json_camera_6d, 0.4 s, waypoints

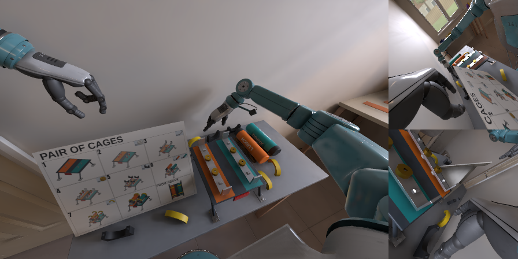R 100 -15 645, -11 55 83, -91 28 -31, 64, tips 15 -8 124, 15 100 126, 6 43 74. L -267 -47 335, 0 73 69, -92 26 -28, 19, tips 16 -22 124, 16 -70 125, 7 -43 74. Base. Head -21 43. Camera 1329, 0 -73 -69
{"right": {"position": [0.100, -0.015, 0.645], "rotation": [0.403, 0.786, -0.469, -0.908, 0.279, -0.311], "gripper": 0.064, "thumb": [0.015, -0.008, 0.124], "index": [0.015, 0.100, 0.126], "middle": [0.006, 0.043, 0.074]}, "left": {"position": [-0.267, -0.047, 0.335], "rotation": [0.384, 0.633, -0.672, -0.923, 0.263, -0.279], "gripper": 0.019, "thumb": [0.016, -0.022, 0.124], "index": [0.016, -0.070, 0.125], "middle": [0.007, -0.043, 0.074]}, "base": [0.000, 0.000, 0.000], "head": [-0.362, 0.757]}

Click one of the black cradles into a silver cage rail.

{"right": {"position": [0.109, 0.011, 0.696], "rotation": [0.558, 0.738, -0.380, -0.813, 0.397, -0.425], "gripper": 0.064, "thumb": [0.015, -0.008, 0.124], "index": [0.015, 0.101, 0.126], "middle": [0.006, 0.043, 0.073]}, "left": {"position": [-0.266, -0.047, 0.335], "rotation": [0.384, 0.632, -0.673, -0.923, 0.264, -0.279], "gripper": 0.019, "thumb": [0.016, -0.022, 0.124], "index": [0.016, -0.071, 0.125], "middle": [0.007, -0.043, 0.074]}, "base": [0.000, 0.000, 0.000], "head": [-0.362, 0.757]}
